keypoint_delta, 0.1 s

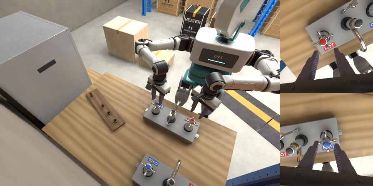R 86 699 507, 0 100 0, -64 0 77, 45. L 298 687 407, 0 100 1, -61 -1 79, 45. Base. Camera 870, -2 78 63, 100 3 0

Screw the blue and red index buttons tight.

R500500500500500500500500500 L483506481499501496502499498 B500500500
